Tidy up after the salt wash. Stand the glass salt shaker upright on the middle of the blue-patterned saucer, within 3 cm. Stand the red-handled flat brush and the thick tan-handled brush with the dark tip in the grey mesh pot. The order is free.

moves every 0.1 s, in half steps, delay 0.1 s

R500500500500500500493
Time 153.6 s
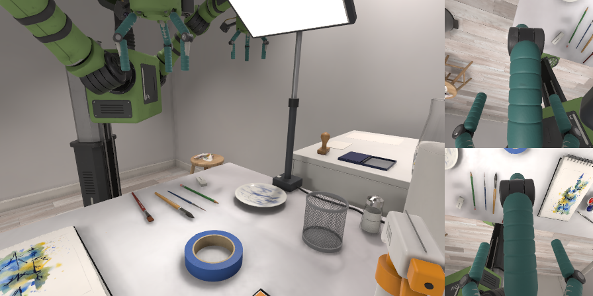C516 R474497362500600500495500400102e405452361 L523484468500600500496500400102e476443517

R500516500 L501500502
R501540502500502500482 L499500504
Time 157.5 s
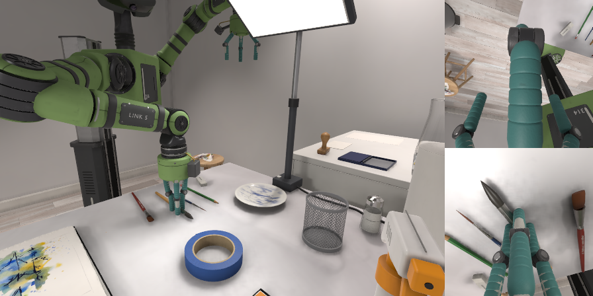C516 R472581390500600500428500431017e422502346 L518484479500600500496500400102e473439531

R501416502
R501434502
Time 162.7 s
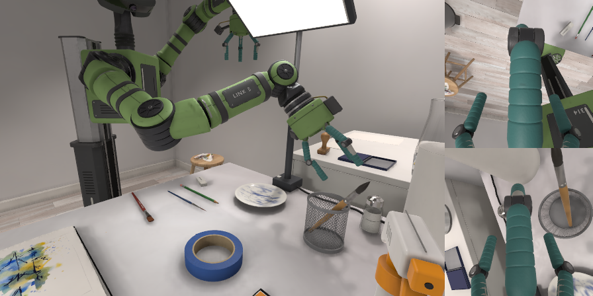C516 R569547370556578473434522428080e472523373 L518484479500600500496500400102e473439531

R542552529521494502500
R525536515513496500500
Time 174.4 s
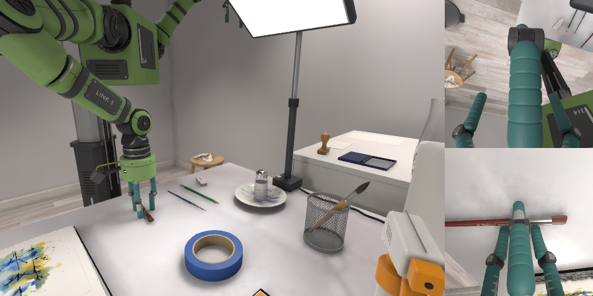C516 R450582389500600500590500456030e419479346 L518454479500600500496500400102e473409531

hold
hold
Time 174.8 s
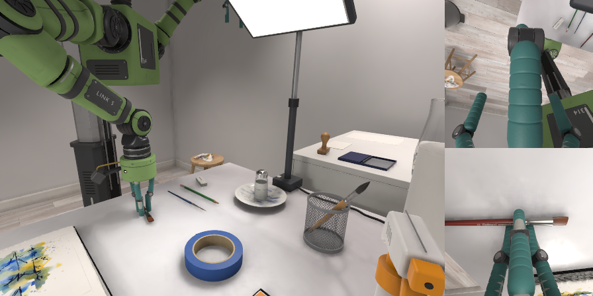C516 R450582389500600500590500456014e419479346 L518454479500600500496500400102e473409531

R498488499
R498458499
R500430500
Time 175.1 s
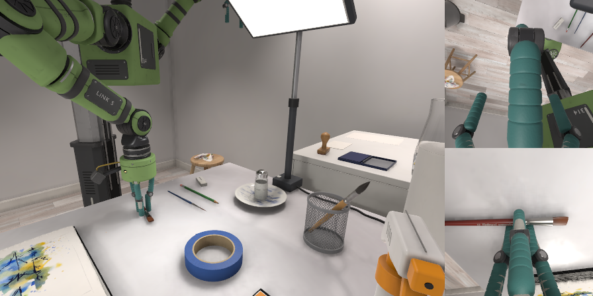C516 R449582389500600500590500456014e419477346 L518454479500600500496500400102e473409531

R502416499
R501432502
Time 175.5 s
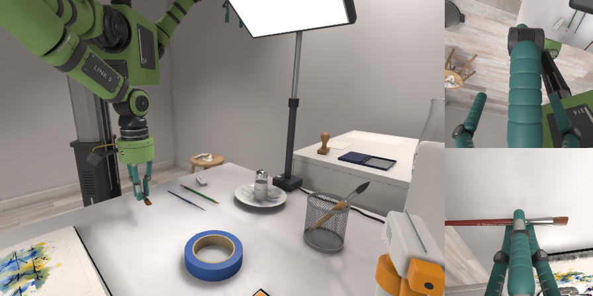C516 R449568389500600500590500456014e420465345 L518454479500600500496500400102e473409531

hold
hold
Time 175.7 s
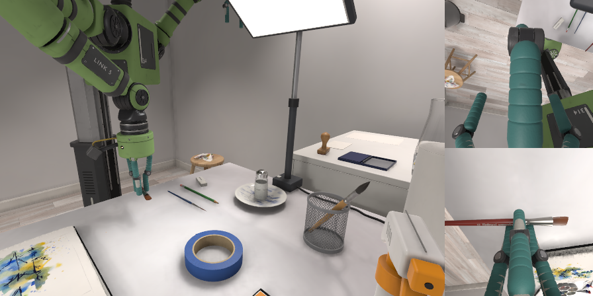C516 R449568389500600500590500455014e420464345 L518454479500600500496500400102e473409531

hold
R521484494498498492500
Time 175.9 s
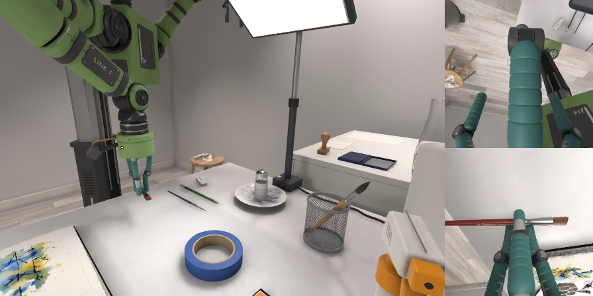C516 R449568389500600500590500455014e420464345 L518454479500600500496500400102e473409531

R545468484495494485500
R574450476493490477500
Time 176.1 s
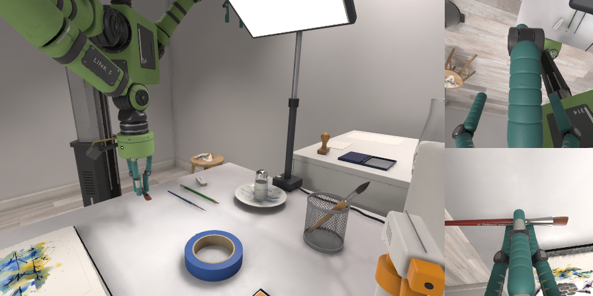C516 R451566388502600499590498456014e421462346 L518454479500600500496500400102e473409531

R590442471492488473500
R607432468488488468500
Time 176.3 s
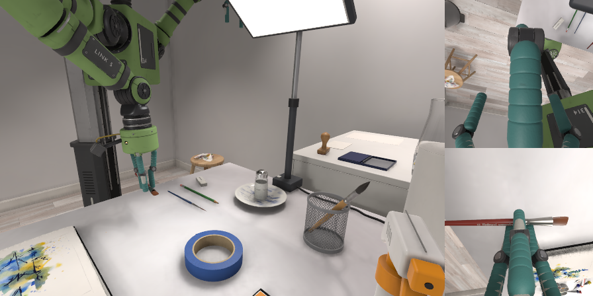C516 R458562386509600497591490459014e421458346 L518454479500600500496500400102e473409531

R623426464487486462500
R634424458484484459500
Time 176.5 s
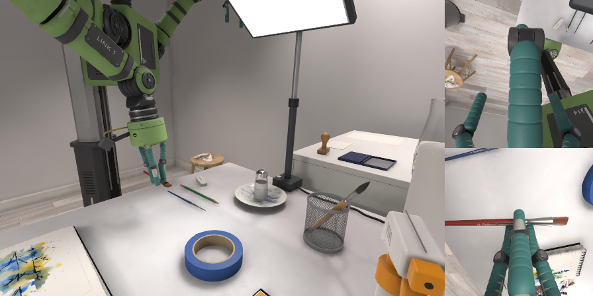C516 R467556383519598494591480463014e420455346 L518454479500600500496500400102e473409531

R639426457483482457500
R641428454481484458500
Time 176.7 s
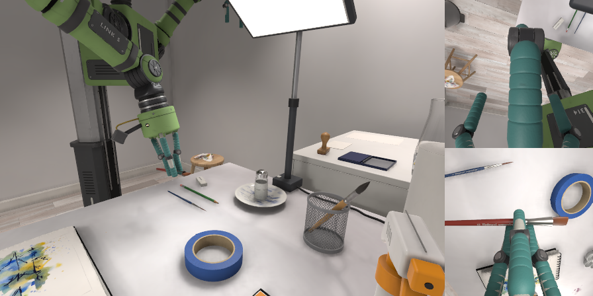C516 R479549380532594491589467469014e420453347 L518454479500600500496500400102e473409531

R643432456481484458500
R645438455479486456500
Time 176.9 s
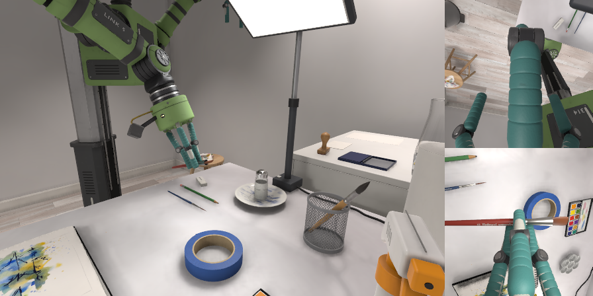C516 R492543376544589488586455476014e420455346 L518454479500600500496500400102e473409531

R648442456476486455500
R647450454474486455500
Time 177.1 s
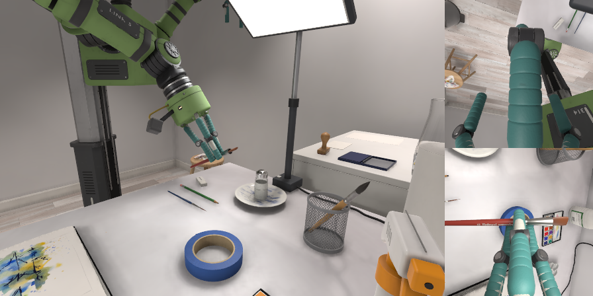C516 R505537372556582485580442483014e421461346 L518454479500600500496500400102e473409531

R649454454474486455500
R651460453472486456500
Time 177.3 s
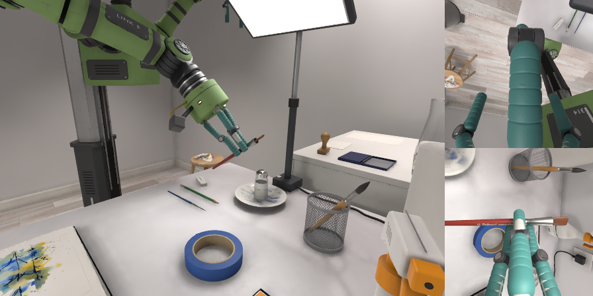C516 R514534369564575482574434489014e422466345 L518454479500600500496500400102e473409531

R651466453472488454500e545626524
R645474455472490456500
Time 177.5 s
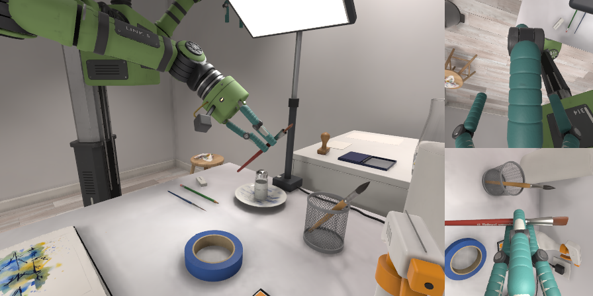C516 R528530364574564480565424498014e424477346 L518454479500600500496500400102e473409531

R636482460473492458500
R614490468475494466500
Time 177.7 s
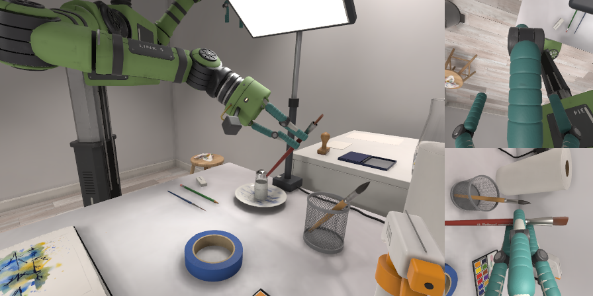C516 R544527359584548477551415509014e432492351 L518454479500600500496500400102e473409531

R591494475479496473500
R569496480486496479500
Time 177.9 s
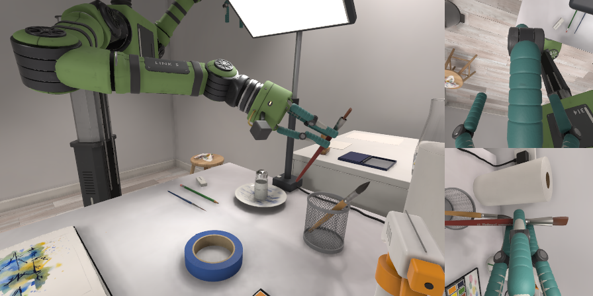C516 R554526356589538475542411516014e437499354 L518454479500600500496500400102e473409531

R556498485489498483500
R535502492493498490500
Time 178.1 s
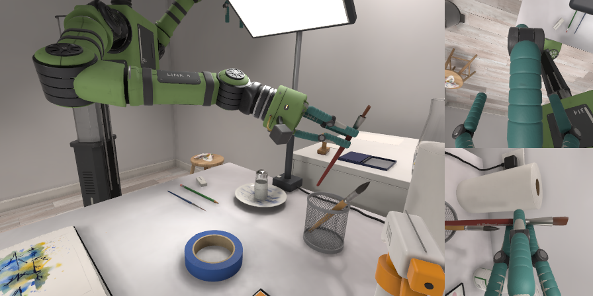C516 R560525354591531474537409520014e440502357 L518454479500600500496500400102e473409531

hold
hold
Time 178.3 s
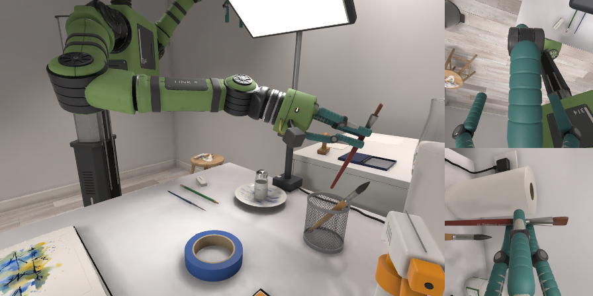C516 R563525353592528474534409522014e441503358 L518454479500600500496500400102e473409531

hold
hold
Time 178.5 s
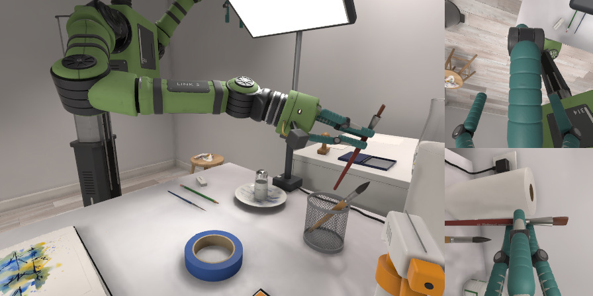C516 R563525353593527474534409523014e441504359 L518454479500600500496500400102e473409531

R500500500
hold
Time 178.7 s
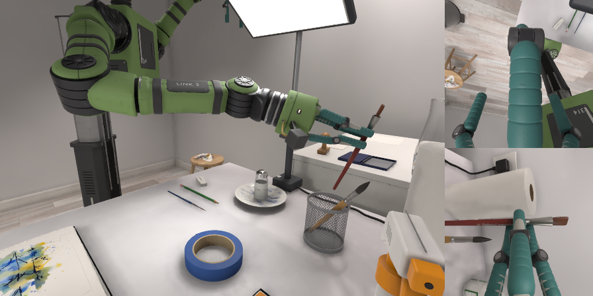C516 R563525353593528474534409523014e441504359 L518454479500600500496500400102e473409531

R501510502
R499526504
R498552507
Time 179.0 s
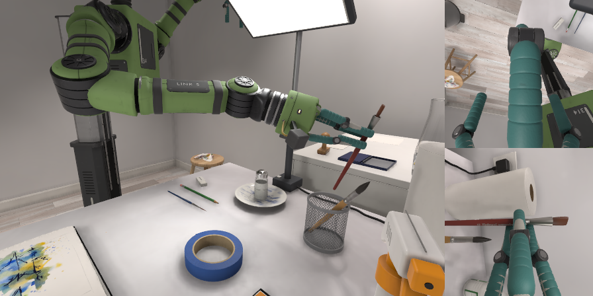C516 R563526353593528474534409523014e441504359 L518454479500600500496500400102e473409531

R497574509
R495590512501500498500
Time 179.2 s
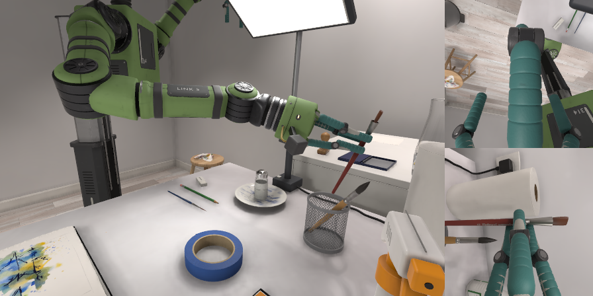C516 R563531354593528474534409523014e441508361 L518454479500600500496500400102e473409531

R496592514
R495582512
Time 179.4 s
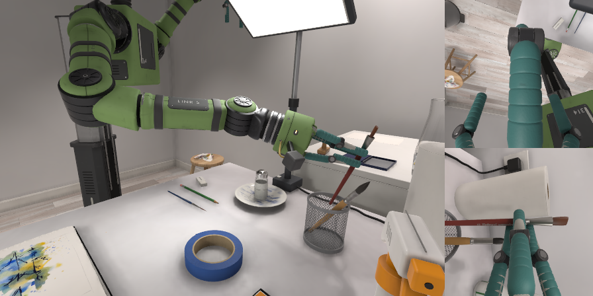C516 R563539355593527475533408522014e441514365 L518454479500600500496500400102e473409531

R497568509
R498552507500502500500
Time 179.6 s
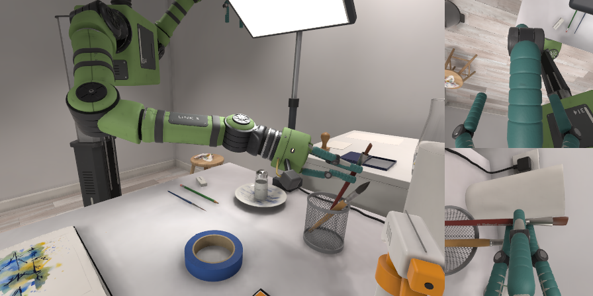C516 R563545356593527475532408522014e441516368 L518454479500600500496500400102e473409531

R499538504
R499524502
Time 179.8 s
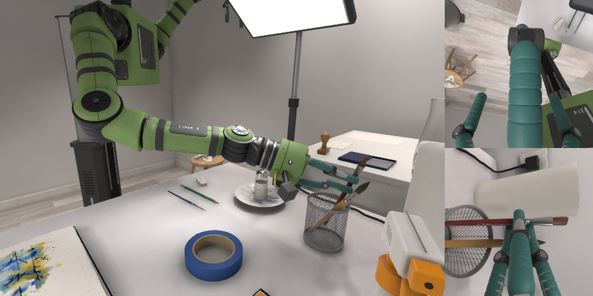C516 R562551356593527474532408522014e441520372 L518454479500600500496500400102e473409531

hold
R500502500500500500512
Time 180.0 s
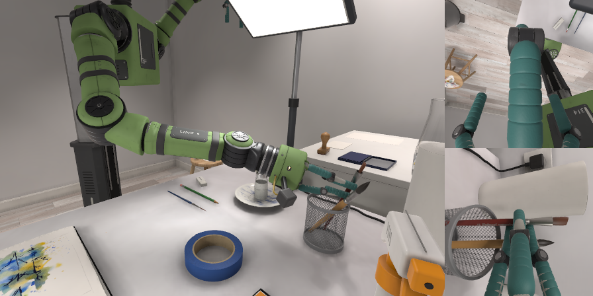C516 R562553357593527474533408522014e441521373 L518454479500600500496500400102e473409531

R500500500
hold
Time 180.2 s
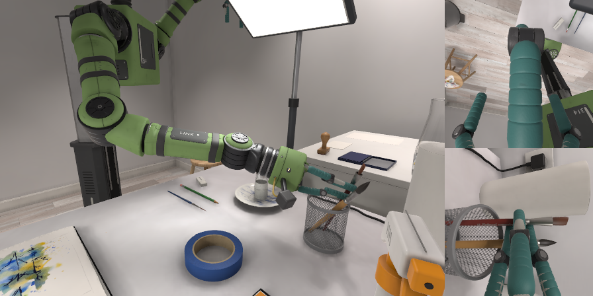C516 R562553357593527474533408522019e441521373 L518454479500600500496500400102e473409531

hold
hold
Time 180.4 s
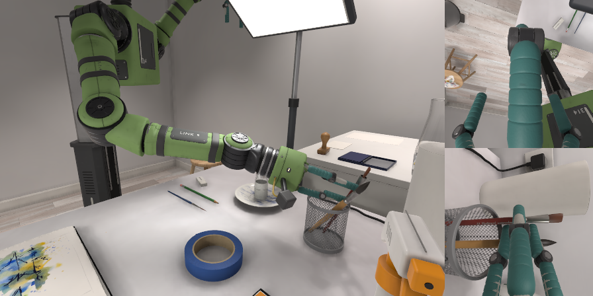C516 R562553357593527474533408522026e441521373 L518454479500600500496500400102e473409531

hold
hold
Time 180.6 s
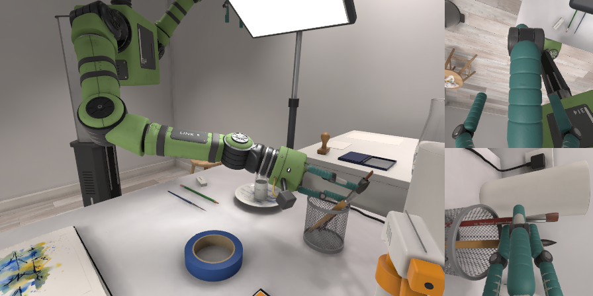C516 R562553357593527474533408522026e441521373 L518454479500600500496500400102e473409531

hold
R480490504500500500503
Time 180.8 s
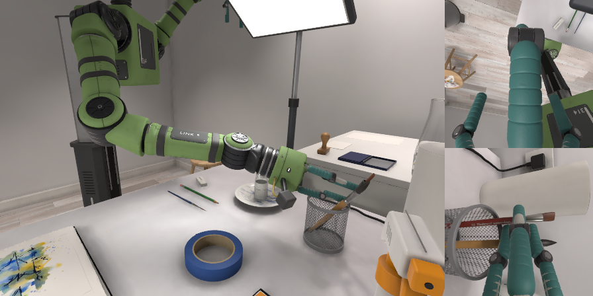C516 R562553357593527474533408522026e441521373 L518454479500600500496500400102e473409531

R459480510500500500528
R424468518
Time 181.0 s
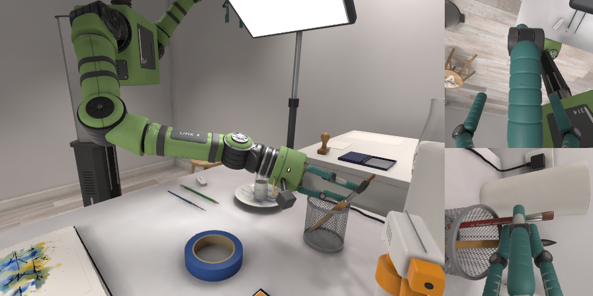C516 R561552357593527474533408522033e438521371 L518454479500600500496500400102e473409531

R400462528500500500540
R392462530500500500535
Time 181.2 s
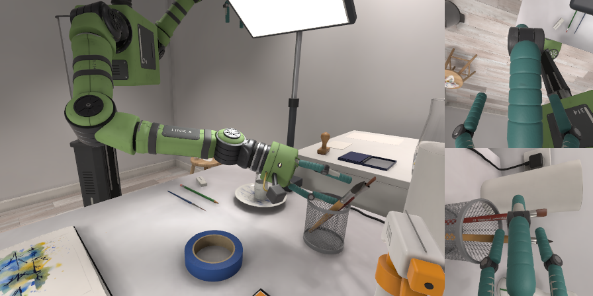C516 R556550358593527474533408522054e435520370 L518454479500600500496500400102e473409531

R402466529500500500537
R429476521
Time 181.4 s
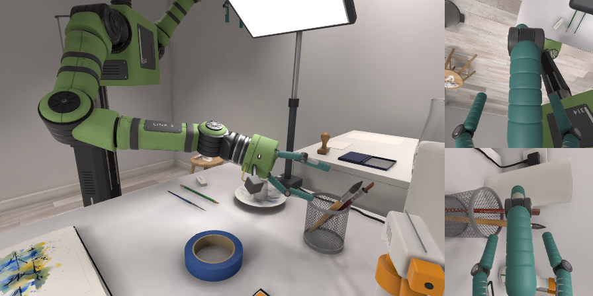C516 R544546362593527474533408522094e422517364 L518454479500600500496500400102e473409531

R452484514
R476494505
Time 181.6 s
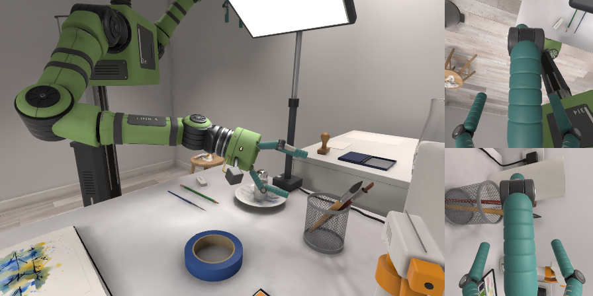C516 R538544364593527474533408522102e417515363 L518454479500600500496500400102e473409531

R490498501
hold
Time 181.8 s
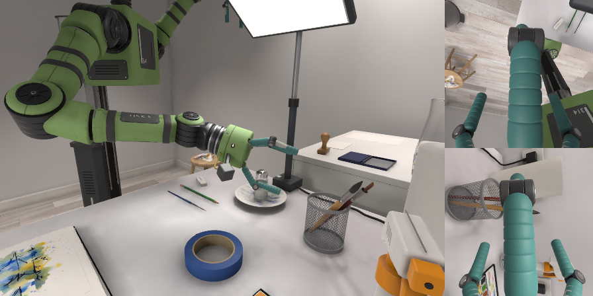C516 R536543364593527474533408522102e416515363 L518454479500600500496500400102e473409531

hold
hold
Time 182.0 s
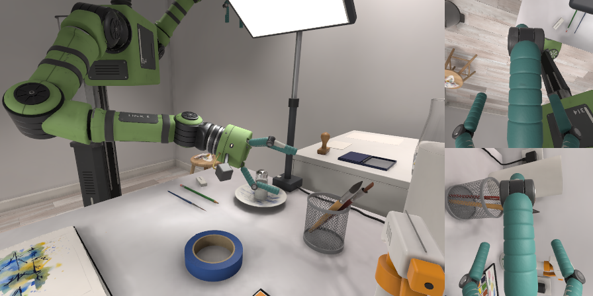C516 R535543364593527474533408522102e416515363 L518454479500600500496500400102e473409531

hold
hold
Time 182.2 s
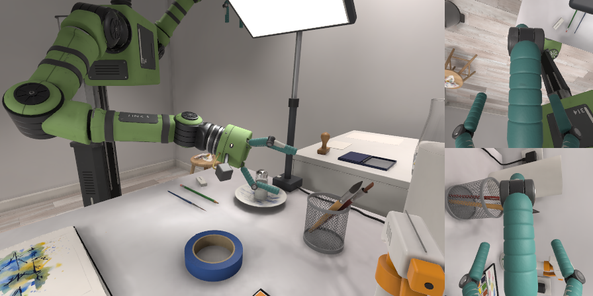C516 R535543364593527474533408522102e416515363 L518454479500600500496500400102e473409531

hold
hold
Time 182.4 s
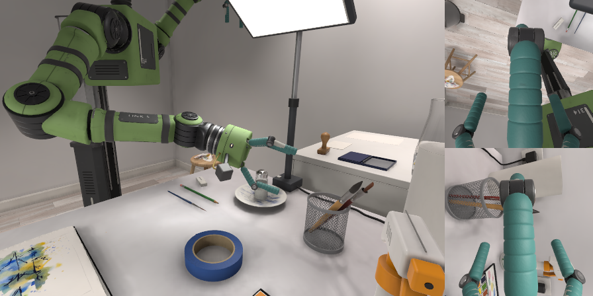C516 R535543364593527474533408522102e416515363 L518454479500600500496500400102e473409531

hold
hold
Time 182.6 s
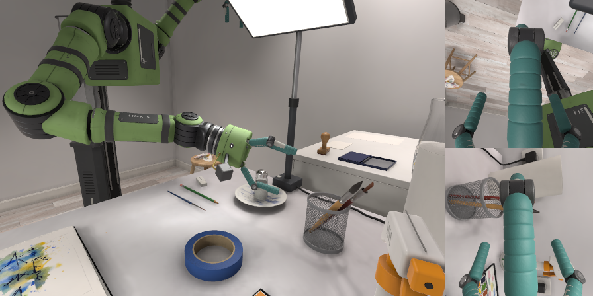C516 R535543364593527474533408522102e416515363 L518454479500600500496500400102e473409531

done
